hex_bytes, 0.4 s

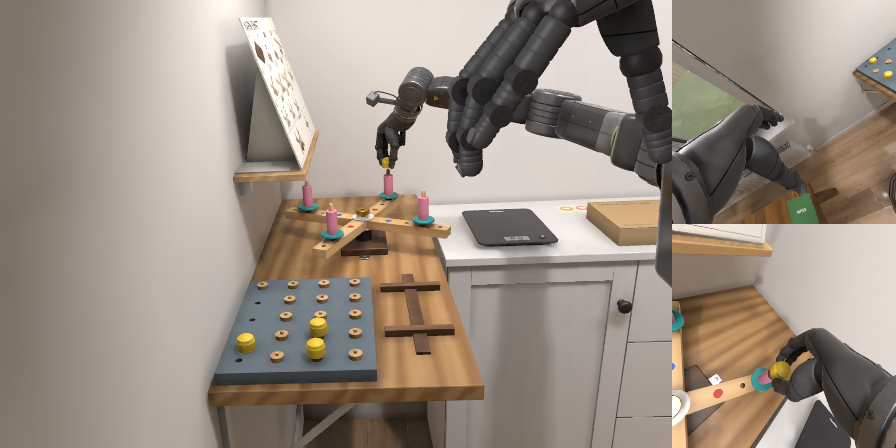R 115 352 1413, -6 100 -2, -34 0 94, 22, tips 15 27 124, 23 64 125, 6 64 126, -10 43 56, -22 41 51. L 137 83 347, 0 100 0, 100 0 -8, 96, tips 15 12 123, 21 -106 124, 4 -106 125, -13 -107 122, -28 -104 102. Base. Camera 526, -2 34 94, 100 5 0

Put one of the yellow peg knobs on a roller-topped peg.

7F88048DD800800800EB0800800800800800800800800800800800800800800800800800800800800800000800800800800800800800800800800800800800800800800800800
